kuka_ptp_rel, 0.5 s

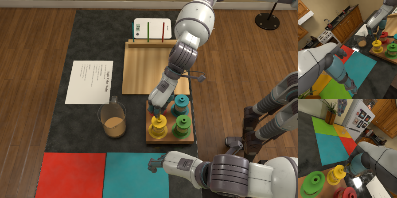R joints 102 1 -94 78 74 -50 34, 677 362 189, 4 7 -100, 62 78 8, 0, tips 22 48 154, 24 71 156, 9 54 84. L joints -5 100 19 89 111 -61 -18, 598 639 297, 0 -1 -100, -95 32 0, 119, tips 21 14 152, 30 -130 154, 6 -130 154. Torso joints 567. Base. Camera 660 901 1125, 6 -54 -84, -99 -12 1

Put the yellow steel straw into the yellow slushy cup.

R: PTP_REL {A1 -0.87, A2 -0.09, A3 -0.80, A4 -0.09, A5 -0.97, A6 0.90, A7 0.45}
L: PTP_REL {A1 -0.10, A2 0.07, A3 0.02, A4 -0.06, A5 0.08, A6 0.06, A7 -0.05}
